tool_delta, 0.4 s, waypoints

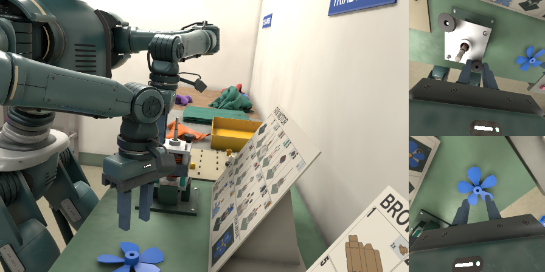R -90 324 579, 1 100 1, -60 1 -80, 36. L -80 246 831, 0 100 0, -4 0 -100, 25. Base. Camera 421, 3 27 96, 99 -11 0

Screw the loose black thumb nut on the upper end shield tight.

R500500500 L501500500500501608475 B500500500
